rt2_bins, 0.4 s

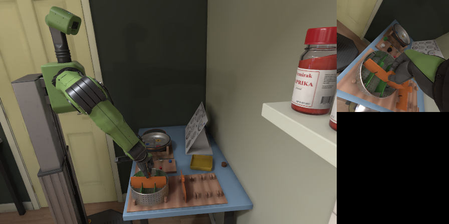R 335 -348 137, 17 -11 -98, 34 94 -5, 7, tips 17 38 124, 22 60 124, 4 60 123, -10 40 66. Base. Camera 202 -1084 720, 30 89 -35, 94 -34 -5

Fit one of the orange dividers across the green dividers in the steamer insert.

0 128 128 97 128 128 128 255 128 128 128 128 128 128 128 128 128 128 128 128 128 128 128
